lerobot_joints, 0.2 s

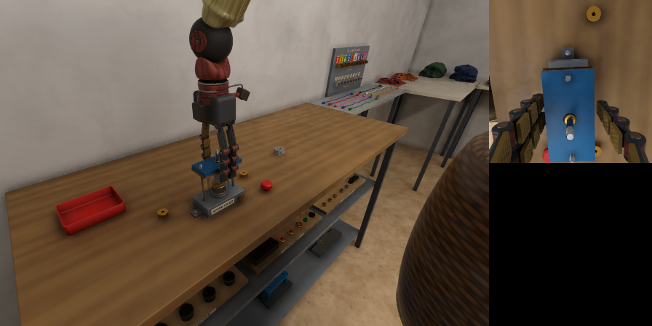R joints -32 30 34 83 -1 31 -72, 537 313 112, 1 0 -100, 97 25 1, 68. Torso joints 380. Camera 52 501 409, 77 -42 -49, -47 -88 1
{"j1.pos": -31.8, "j2.pos": 30.4, "j3.pos": 34.2, "j4.pos": 83.4, "j5.pos": -0.7, "j6.pos": 31.3, "j7.pos": -72.2, "grip.pos": 52, "t1.pos": 379.6}

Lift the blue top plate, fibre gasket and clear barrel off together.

{"j1.pos": -31.8, "j2.pos": 30.4, "j3.pos": 34.2, "j4.pos": 83.4, "j5.pos": -0.7, "j6.pos": 31.3, "j7.pos": -72.2, "grip.pos": 35, "t1.pos": 379.6}
